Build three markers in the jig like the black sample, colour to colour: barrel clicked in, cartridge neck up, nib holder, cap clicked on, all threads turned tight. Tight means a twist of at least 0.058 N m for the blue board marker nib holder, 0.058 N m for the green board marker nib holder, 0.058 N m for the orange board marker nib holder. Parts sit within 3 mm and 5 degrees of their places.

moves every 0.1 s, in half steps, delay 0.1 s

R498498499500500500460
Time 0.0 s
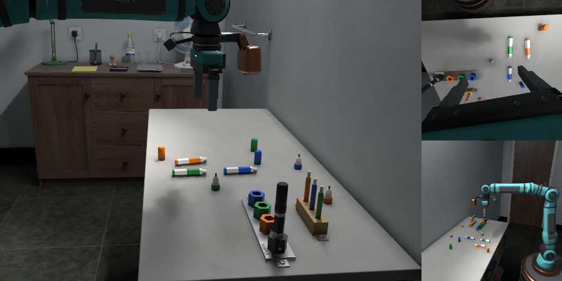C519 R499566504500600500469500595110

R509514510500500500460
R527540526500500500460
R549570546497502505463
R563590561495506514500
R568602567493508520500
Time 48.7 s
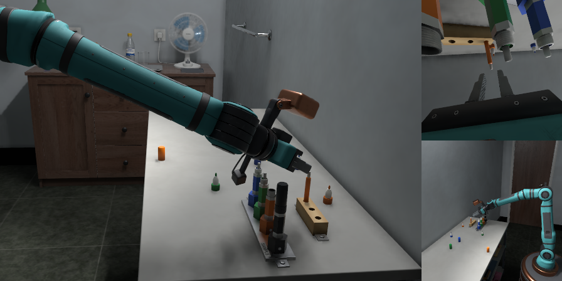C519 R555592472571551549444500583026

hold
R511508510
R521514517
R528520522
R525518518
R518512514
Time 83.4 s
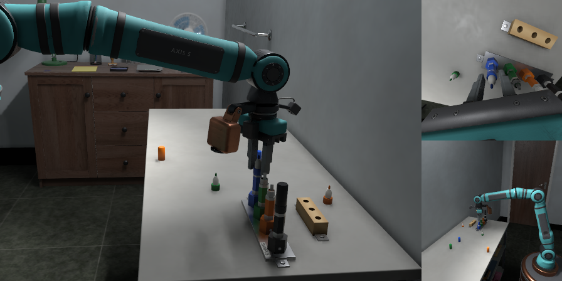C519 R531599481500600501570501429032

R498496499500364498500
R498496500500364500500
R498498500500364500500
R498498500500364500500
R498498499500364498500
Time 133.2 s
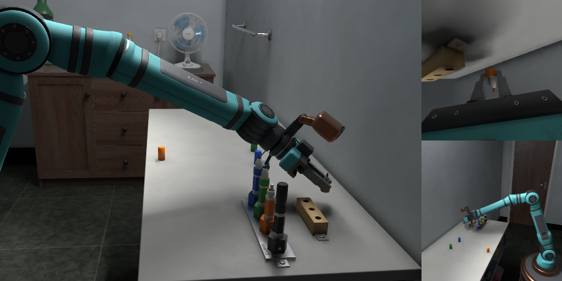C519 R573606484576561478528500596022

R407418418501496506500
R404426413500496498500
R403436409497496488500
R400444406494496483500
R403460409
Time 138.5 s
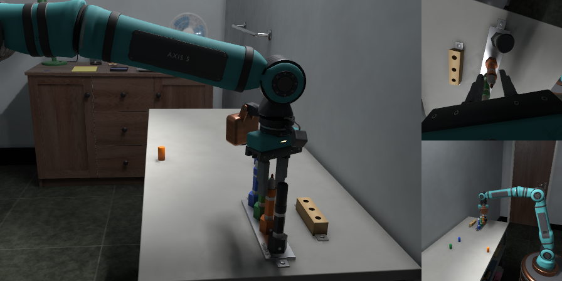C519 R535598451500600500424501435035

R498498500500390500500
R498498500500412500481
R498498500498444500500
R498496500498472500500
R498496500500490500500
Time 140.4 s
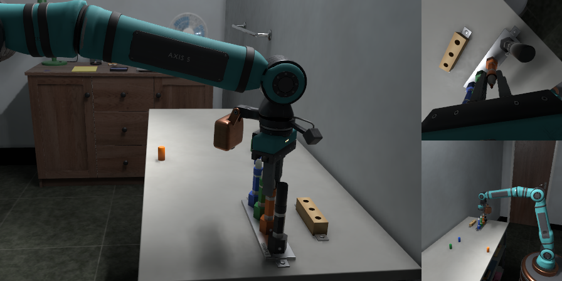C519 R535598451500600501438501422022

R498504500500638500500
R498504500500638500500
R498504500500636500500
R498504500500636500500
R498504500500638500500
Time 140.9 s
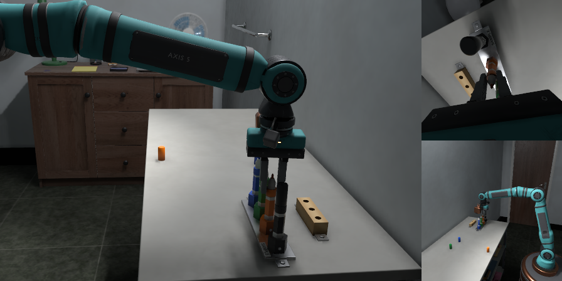C519 R535598451500600501401500511022

R498504500502638500500
R498504500502638500500
R498504500500638500500
R498504500500638500500
R498504500500638500500
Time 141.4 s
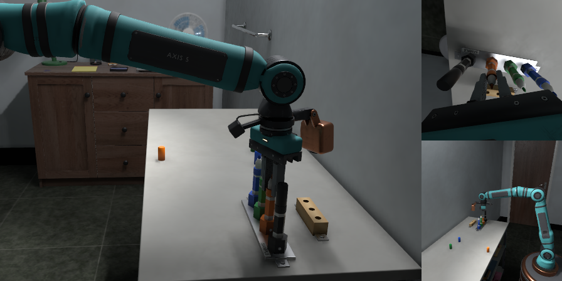C519 R535598451501600500467500595022

R498504500500638500500
R498504500500638500500
R498504500500638500500
R498504500500636500500
R498504500500636500500
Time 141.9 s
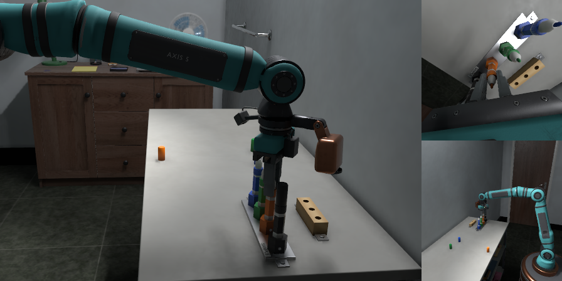C519 R535598451501600500555500583022

R498504500500638502500
R498504500502638501500
R498504500502638500500
R498504500500638500500
R498504500500638500500
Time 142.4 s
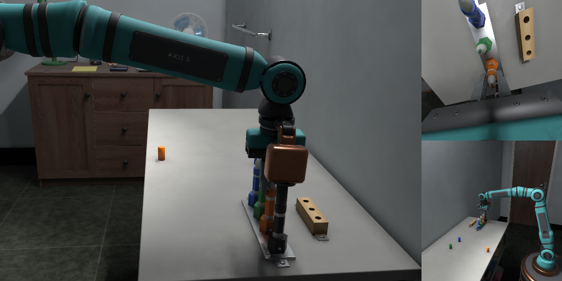C519 R535598451501600500600499497022

R498504500500638502500
R498504500500638502500
R498504500500638502500
R498504500500616500500
R498504500500574500500
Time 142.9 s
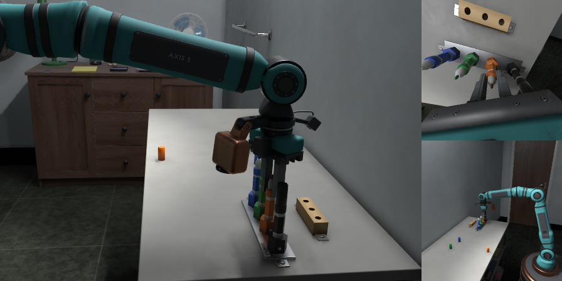C519 R535598451500600499550500413022

hold
hold
hold
hold
R498504500500500500510
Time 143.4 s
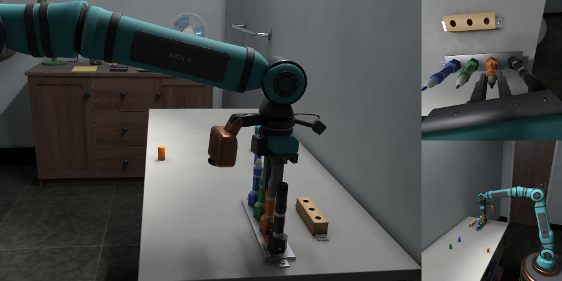C519 R535598451500600500529500404022

hold
hold
hold
R496494501502480500500
R498492500502438500500
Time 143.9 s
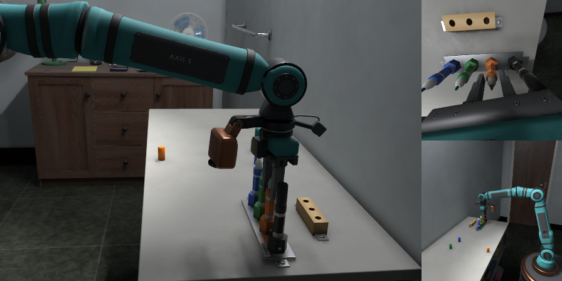C519 R535599451500600500530500405032

R498490500501398498500
R498492500500374498500
R498494500500366498500
R499496502500364498500
R499498502500364500500
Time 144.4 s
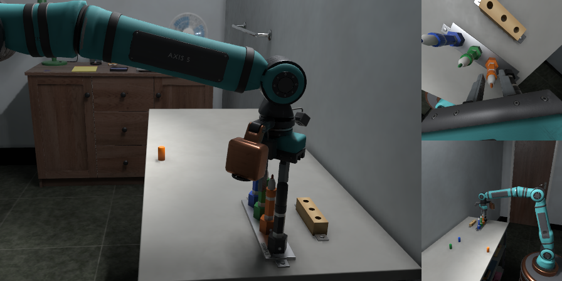C519 R535598451500600501589500454032

R498498500498364499500
R498498500498364499500
R498496500500364498500
R496496501500364500500
R498498500500364500500
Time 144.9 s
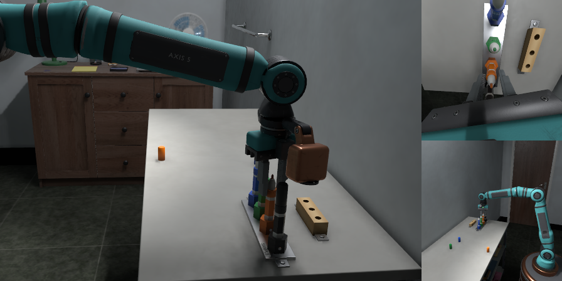C519 R535598451500600500586500551032

R498498500500364500500
R498498500500364498500
R498496500500364498500
R496496501500364498500
R498496500500364500500
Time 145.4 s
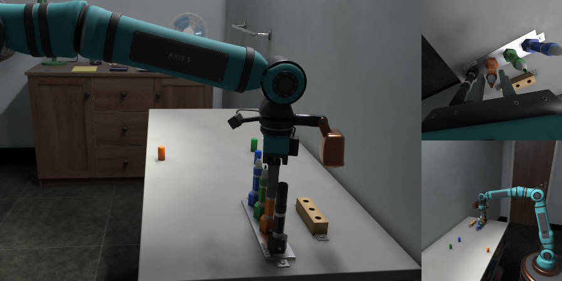C519 R535598451500600500501500600032

R498498500500364500500
R498498500500364500500
R498498500500364500500
R498496500500364500500
R498498500500364500500
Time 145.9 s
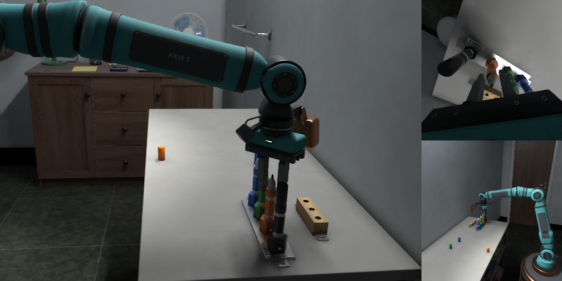C519 R535598451501600500416501554032

R498498500500364500500
R498498500500364500500
R498496500500364500500
R498496500500364500500
R498498500498364500500
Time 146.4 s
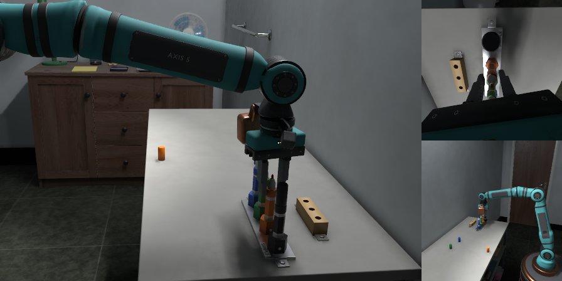C519 R535598451501600501415501447032

R498498500498364500500
R498498500498366500500
R498496500500400500500
R498496500500444500500
hold
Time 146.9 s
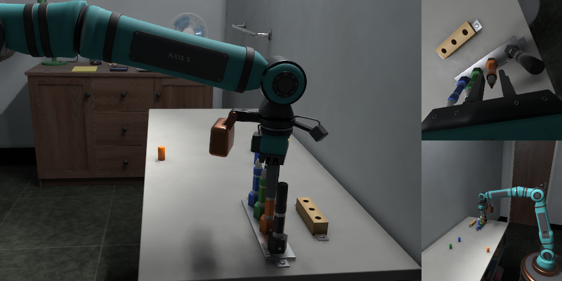C519 R535598451500600500480500402032

hold
hold
R496498501500500500484
hold
hold
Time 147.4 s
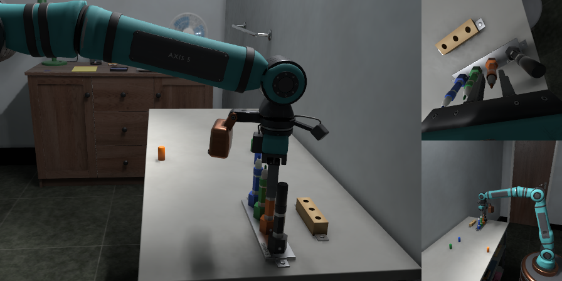C519 R535598451500600500484500401022

hold
R498498500500504500500
R498498500500538500494
R498498500500580500500
R496498501500616500500
R496498501500630500500
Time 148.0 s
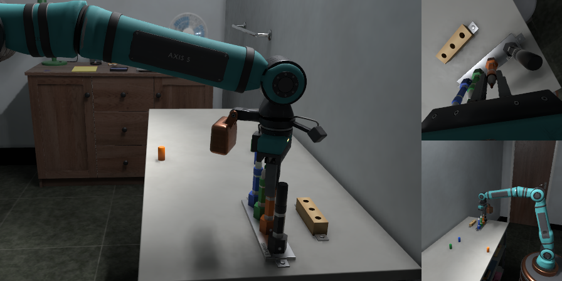C519 R535598451500600500457500410022

R496498501500636500500
R498498500500636500500
R498498500500636500500
R498498500500636500500
R498498500500636500500
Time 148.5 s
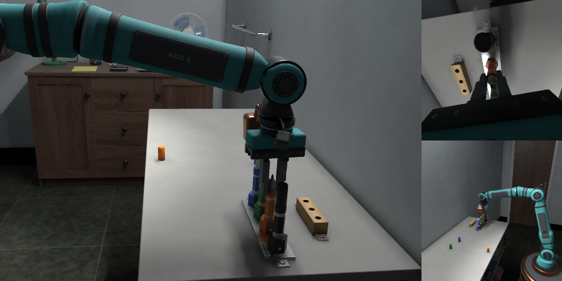C519 R535598451500600500401500488022

R498498500500636500500
R498498500500636500500
R496498501500636500500
R496498501500636498500
R496498501500636498500
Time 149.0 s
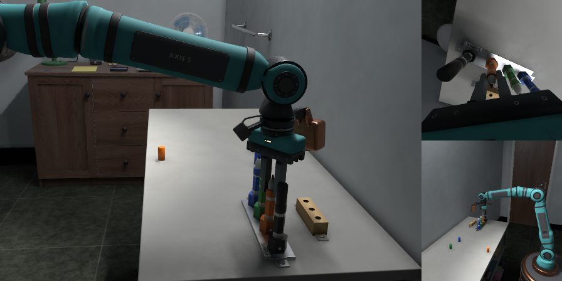C519 R535598451500600500438500578022

R498498500500636500500
R498498500500636500500
R498498500500636500500
R498498500500636500500
R498498500500636500500
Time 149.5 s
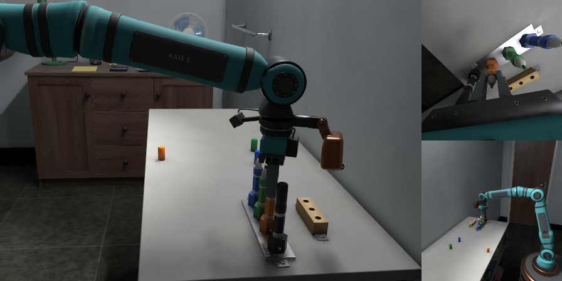C519 R535598451500600500543500590022

R498498500500636500500
R498498500500636500500
R498498500500636500500
R498498500500636500500
R498498500500636500500
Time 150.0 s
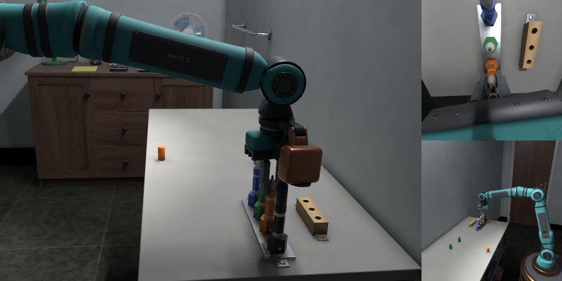C519 R535598451501600501598499521022

R498498500500636500500
R498498500500636502500
R498498500500636502500
R498498500500636502500
R498498500500622500500
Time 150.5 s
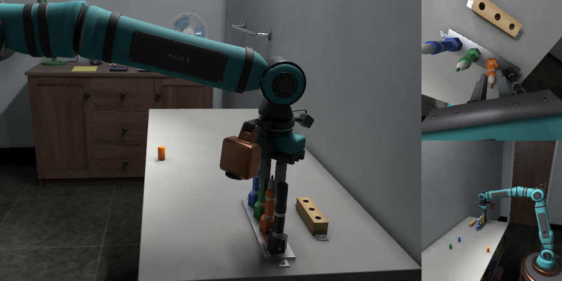C519 R535599451501600500569500428022

R498498500500582500500
R498498500500540500500
hold
hold
hold
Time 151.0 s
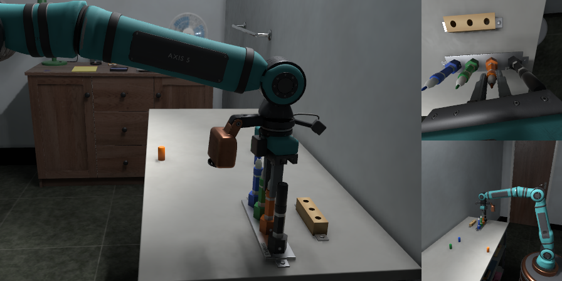C519 R535599451501600500529500404022

R498498500500500500511
hold
hold
hold
R496496501500486500500
R499496502500446500500
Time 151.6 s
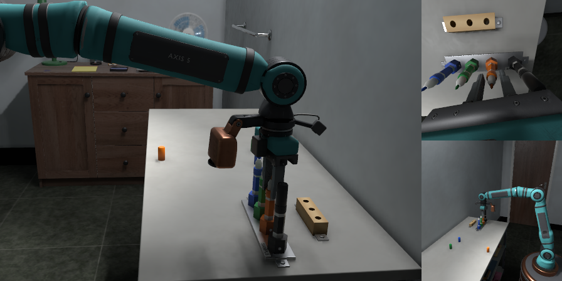C519 R535599451500600500529500404033

R499496502500404500500
R499496502498376500500
R498498500498366499500
R496498501500364498500
R498498500500364500500
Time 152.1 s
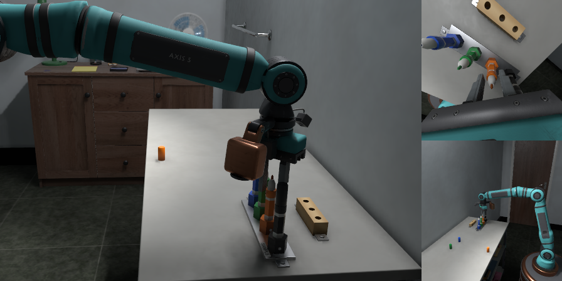C519 R535599451500600500591500460033

R498496500500364500500
R498496500500364500500
R496496501500364498500
R496498501500364498500
R498498500500364498500
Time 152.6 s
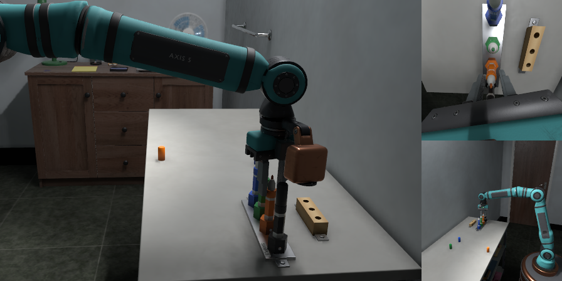C519 R535598451500600500588500548033

R498498500500364500500
R498498500500364500500
R498496500500364500500
R498496500500364500500
R498496500500364500500
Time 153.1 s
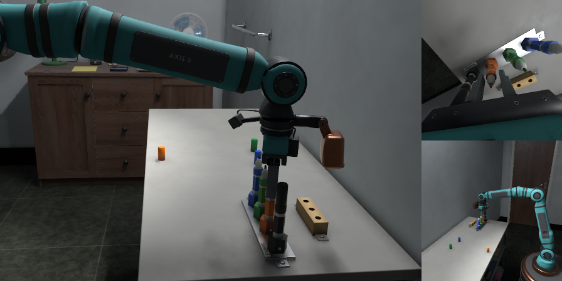C519 R535598451500600500505500600033

R498498500500364500500
R498498500502364500500
R498498500502364500500
R498498500500364500500
R498498500500364500500
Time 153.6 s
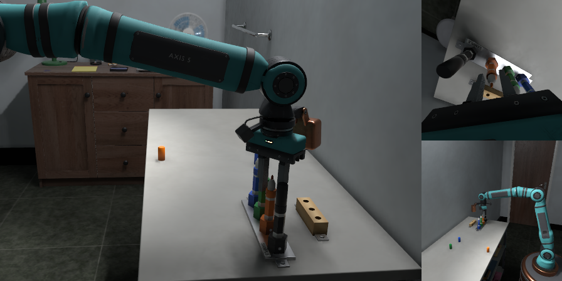C519 R535599451500600500418500557033

R498496500500364500500
R498496500500364500500
R498496500500364500500
R498498500500364500500
R498498500500364500500
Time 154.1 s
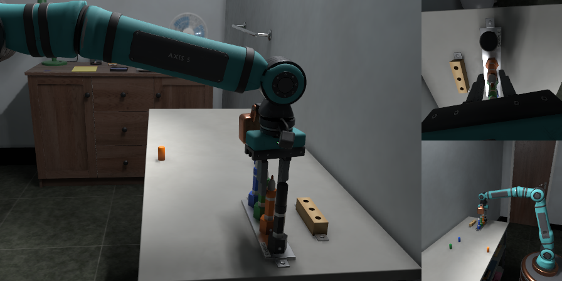C519 R535598451500600500409500460033

R498498500500364500500
R498498500500364500500
R498496500498392500500
R498498500498436500500
hold
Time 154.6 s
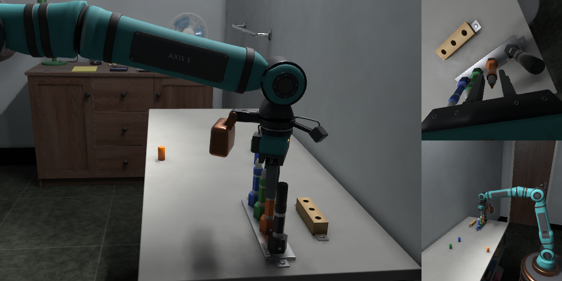C519 R535598451500600500479500402033

hold
hold
R496496501500500500483
hold
hold
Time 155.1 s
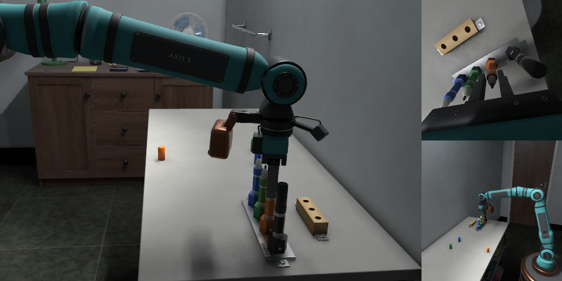C519 R535599451500600500484500401022

hold
hold
R498496500500528500500
R498498500500572500500
R498498500500612500500
R498498500500630500500
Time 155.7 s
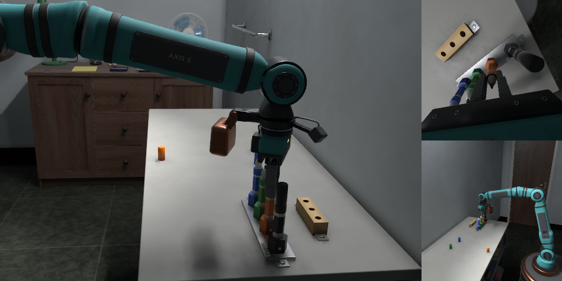C519 R535599451500600500461500408022

R498498500500634500500
R496498501500636500500
R496498501500636500500
R496498501500636500500
R498498500500636500500
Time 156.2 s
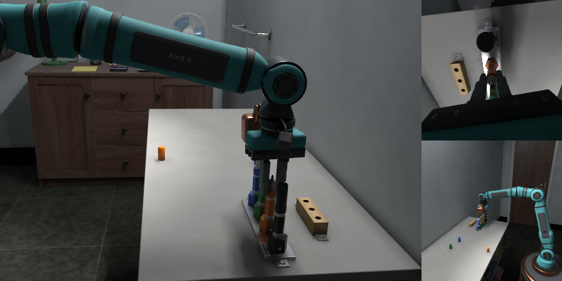C519 R535599451500600500401500484022

R498498500500636500500
R498498500500636500500
R498498500500636500500
R496498501500636500500
R496498501500636500500
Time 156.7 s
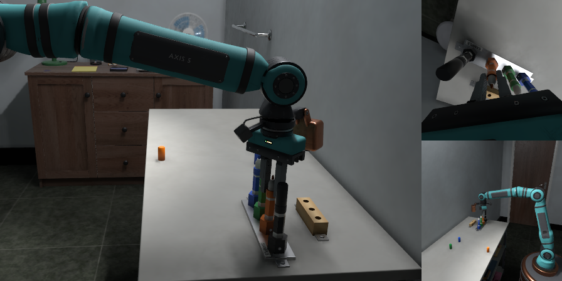C519 R535599451500600500434500575022

R496498501500636500500
R498498500500636500500
R498498500500636500500
R498498500500636500500
R498498500500636500500
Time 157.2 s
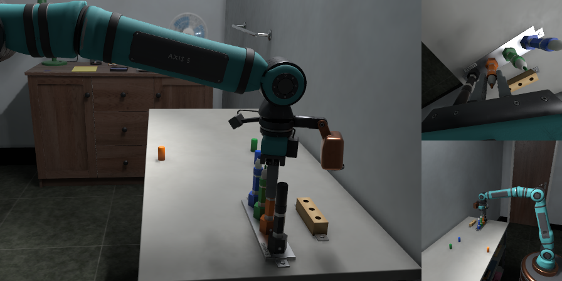C519 R535599451500600501530499595022

R498498500500636500500
R498498500500636500500
R498498500500636500500
R498498500500636500500
R498498500500636502500
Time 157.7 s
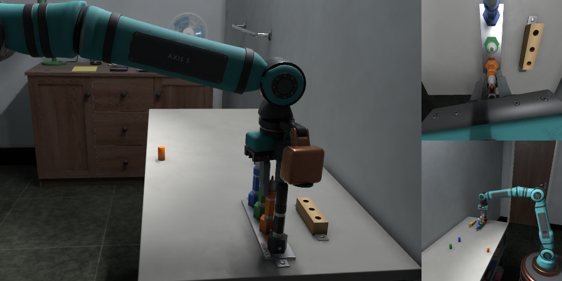C519 R535599451501600501597499525022

R498498500500636502500
R498498500500636502500
R498498500500636500500
R498498500500636500500
R498498500500630500500
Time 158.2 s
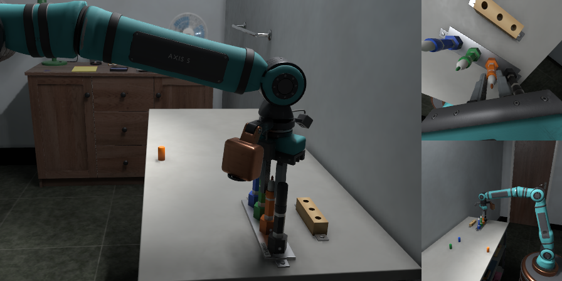C519 R535599451501600500572500431022

R498498500500592500500
R498498500500548500500
hold
hold
hold
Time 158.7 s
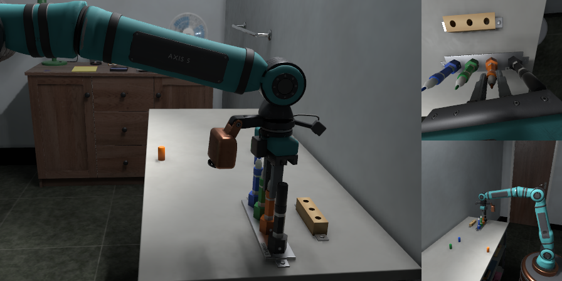C519 R535599451500600500529500404022

R498498500500500500510
hold
hold
hold
R496496501500492500500
R498496500500454500500
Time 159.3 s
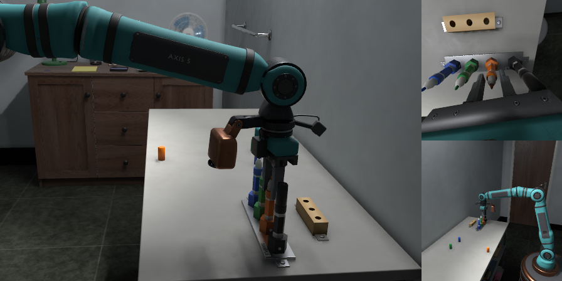C519 R535599451500600500529500404032

R498494500500412500500
R498496500500380500500
R498496500500368498500
R499496502500364498500
R498496500500364498500
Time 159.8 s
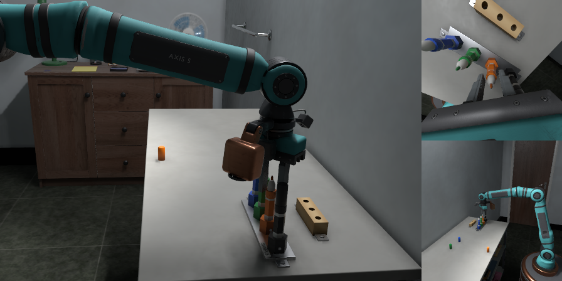C519 R535599451500600501585500447032

R496498501498364499500
R496498501498364499500
R496498501500364498500
R498496500500364500500
R498498500500364500500
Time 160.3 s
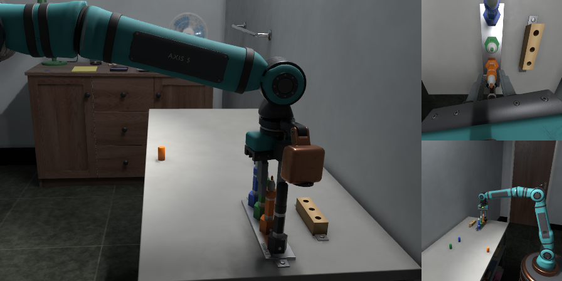C519 R535599451500600500590500544032

R498498500500364500500
R498498500500366498500
R498496500500400498500
R498496500500444500500
hold
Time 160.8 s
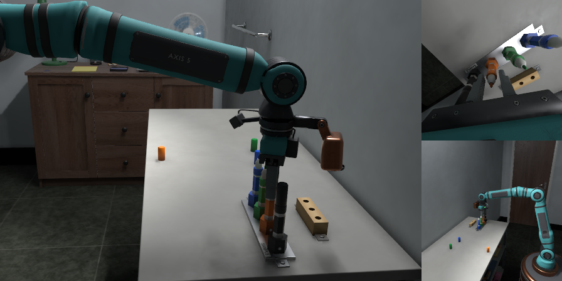C519 R535599451500600500520500598032

hold
hold
R496496501500502498484
hold
hold
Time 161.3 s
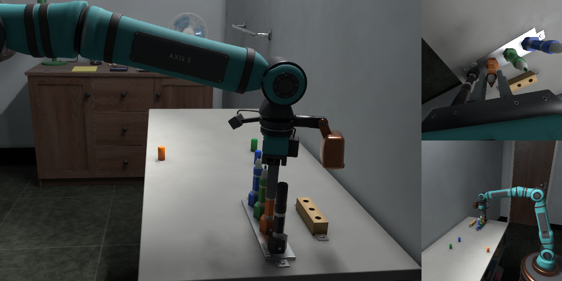C519 R535599451500600500516500599022

R499498502500500500500
R499498502500502500500
R499498502500536500493
R496498501502580500504
R496498501502616500500
R496498501502632500500
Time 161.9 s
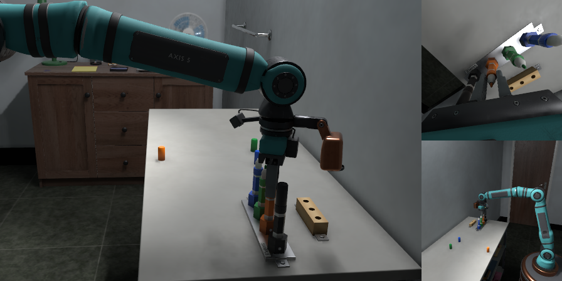C519 R535599451500600500534500594022

R499498502500636500500
R499498502500636500500
R499498502500636502500
R499498502500636500500
R498498500500638500500
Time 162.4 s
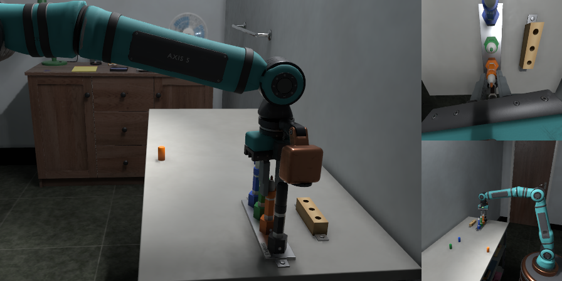C519 R535599451501600500597499523022

R498498500500638500500
R498498500502638500500
R498498500502638500500
R498498500502638500500
R496498501500608502500
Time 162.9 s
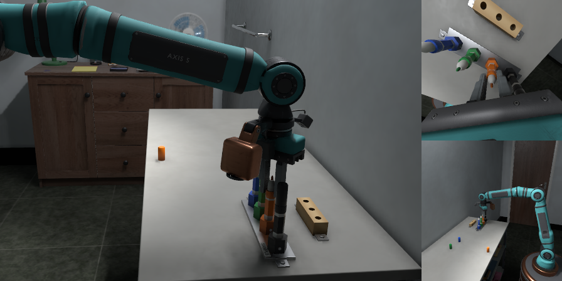C519 R535599451501600500571499429023

R496498501500564502500
hold
R498496500500508500500
hold
hold
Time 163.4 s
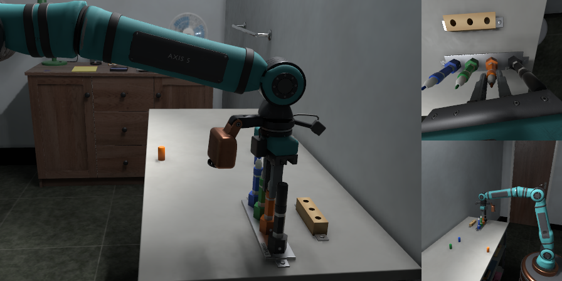C519 R535599451500600500530500405022

R498496500500502500510
hold
hold
hold
R499498502500490500500
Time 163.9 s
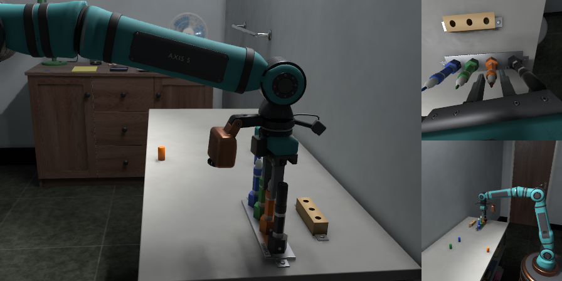C519 R535599451500600500529500404032

R499498502500450498500
R499498502500408498500
R498498500500376498500
R498498500500366500500
R498498500500364500500
